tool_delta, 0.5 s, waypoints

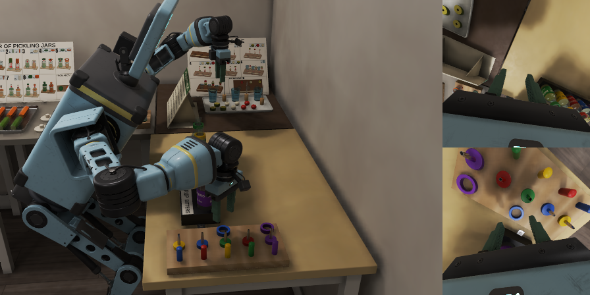R 13 764 1077, -1 100 1, -62 0 -78, 53. L 1 601 1788, 0 100 -1, 33 -1 -94, 42. Base. Camera 861, 0 46 89, 100 -1 0

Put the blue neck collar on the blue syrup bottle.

R500500558500500500500 L500500500 B500500500
